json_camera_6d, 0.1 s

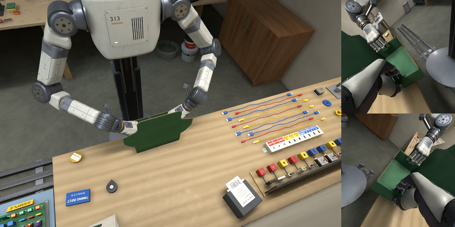R -196 108 1058, -6 57 82, 93 -27 26, 14, tips 15 32 124, 21 60 126, 4 61 125, -13 62 122, -27 64 109. L 16 46 1119, -7 58 81, 92 -27 27, 14, tips 15 -32 124, 21 -61 125, 4 -61 125, -12 -60 122, -27 -63 109. Base. Camera 1002, 7 -58 -81
{"right": {"position": [-0.196, 0.108, 1.058], "rotation": [-0.369, -0.775, 0.513, 0.927, -0.269, 0.261], "gripper": 0.014, "thumb": [0.015, 0.032, 0.124], "index": [0.021, 0.060, 0.126], "middle": [0.004, 0.061, 0.125], "ring": [-0.013, 0.062, 0.122], "little": [-0.027, 0.064, 0.109]}, "left": {"position": [0.016, 0.046, 1.119], "rotation": [-0.374, -0.772, 0.514, 0.925, -0.269, 0.269], "gripper": 0.014, "thumb": [0.015, -0.032, 0.124], "index": [0.021, -0.061, 0.125], "middle": [0.004, -0.061, 0.125], "ring": [-0.012, -0.060, 0.122], "little": [-0.027, -0.063, 0.109]}, "base": [0.000, 0.000, 0.000]}

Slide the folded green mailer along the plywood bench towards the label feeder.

{"right": {"position": [-0.196, 0.110, 1.061], "rotation": [-0.370, -0.773, 0.515, 0.927, -0.269, 0.262], "gripper": 0.006, "thumb": [0.015, 0.036, 0.124], "index": [0.021, 0.057, 0.126], "middle": [0.004, 0.057, 0.126], "ring": [-0.013, 0.057, 0.122], "little": [-0.027, 0.060, 0.109]}, "left": {"position": [0.017, 0.048, 1.122], "rotation": [-0.375, -0.770, 0.516, 0.925, -0.269, 0.270], "gripper": 0.006, "thumb": [0.015, -0.036, 0.124], "index": [0.021, -0.056, 0.125], "middle": [0.004, -0.057, 0.125], "ring": [-0.012, -0.057, 0.122], "little": [-0.027, -0.058, 0.109]}, "base": [0.000, 0.000, 0.000]}
